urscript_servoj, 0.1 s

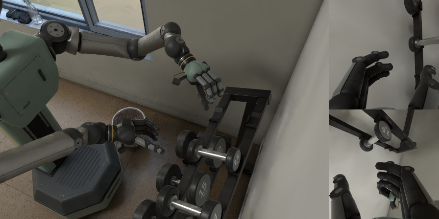R joints 117 28 -126 120 -7 -41 17, 623 55 906, 75 56 -34, -65 71 -28, 72, tips 0 -98 131, 23 -8 133, 0 -8 133, -23 -8 133. L joints 58 33 -17 89 -60 -27 70, 786 195 1021, 83 -48 -28, -27 10 -96, 70, tips 0 99 130, 23 1 140, 0 11 129, -23 7 135. Torso joints 525. Camera 928 -376 1740, -31 51 -80, 90 43 -7
servoj([2.0474, 0.4846, -2.1964, 2.0862, -0.1238, -0.7099, 0.2978]) # right
rq_move(109) # right
set_thumb([0.000, -0.098, 0.131]) # right
set_index([0.023, -0.008, 0.133]) # right
set_middle([0.000, -0.008, 0.133]) # right
set_ring([-0.023, -0.008, 0.133]) # right
servoj([1.0134, 0.5751, -0.2925, 1.5529, -1.0418, -0.4678, 1.2166]) # left
rq_move(114) # left
set_thumb([0.000, 0.099, 0.130]) # left
set_index([0.023, 0.001, 0.140]) # left
set_middle([0.000, 0.011, 0.129]) # left
set_ring([-0.023, 0.007, 0.135]) # left
set_torso([0.525])

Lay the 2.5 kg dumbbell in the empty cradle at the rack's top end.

servoj([1.8753, 0.4558, -2.1936, 2.0169, 0.1347, -0.8077, -0.0545]) # right
rq_move(110) # right
set_index([0.023, -0.008, 0.134]) # right
set_middle([0.000, -0.008, 0.134]) # right
set_ring([-0.023, -0.008, 0.134]) # right
servoj([1.1075, 0.4310, -0.3407, 1.3932, -0.9793, -0.6409, 1.3858]) # left
set_thumb([0.000, 0.098, 0.131]) # left
set_ring([-0.023, 0.007, 0.134]) # left
